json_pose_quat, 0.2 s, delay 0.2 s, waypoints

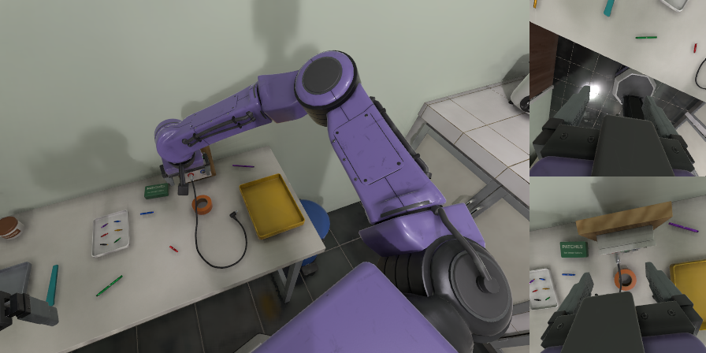R 617 -120 122, 32 -6 -94, -22 -97 -1, 94. L 379 261 223, 0 0 -100, 0 -100 0, 94. Base. Head -34 52. Camera 113 -42 695, 51 -35 -78, -57 -82 0
{"right": {"position": [0.617, -0.120, 0.122], "rotation": [0.014, 0.980, -0.111, 0.166], "gripper": 0.094}, "left": {"position": [0.379, 0.261, 0.223], "rotation": [0.000, 1.000, 0.000, 0.000], "gripper": 0.094}, "base": [0.000, 0.000, 0.000], "head": [-0.601, 0.900]}

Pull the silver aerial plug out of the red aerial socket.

{"right": {"position": [0.618, -0.122, 0.122], "rotation": [0.020, 0.978, -0.116, 0.172]}, "left": {"position": [0.378, 0.262, 0.223]}, "base": [0.001, 0.000, 0.001], "head": [-0.598, 0.899]}
